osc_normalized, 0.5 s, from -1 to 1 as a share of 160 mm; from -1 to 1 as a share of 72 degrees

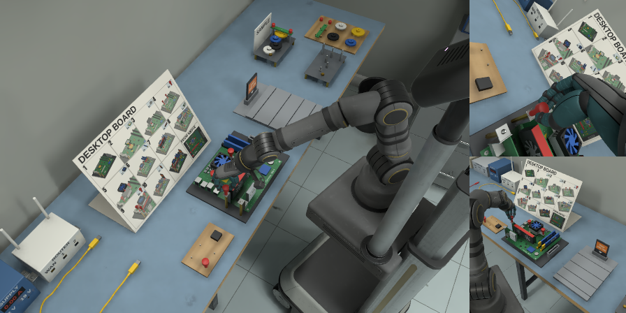R 343 370 122, 0 0 -100, 75 66 0, 13, tips 12 27 104, 20 52 105, 5 52 105. Base. Camera -177 807 1157, 45 -41 -79, -67 -74 0

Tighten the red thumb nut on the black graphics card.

[-0.002, 0.002, 0.000, -0.002, 0.002, -0.312, 1.00, 0.000, 0.000, 0.000, -0.001, -0.007, -0.001, 0.000, 0.000, 0.000, 0.000, 0.000, 0.000]
